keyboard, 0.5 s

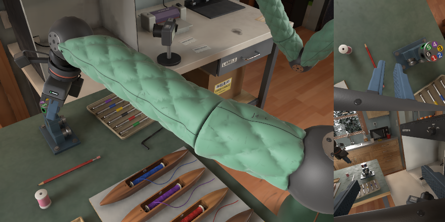R 139 320 1145, -92 7 -38, -38 -2 92, 110. L -275 459 555, -41 91 2, 3 -1 100, 17. Camera 643, 0 64 77, 100 0 0

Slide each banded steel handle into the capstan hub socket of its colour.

L> d14 f12 w42 q4
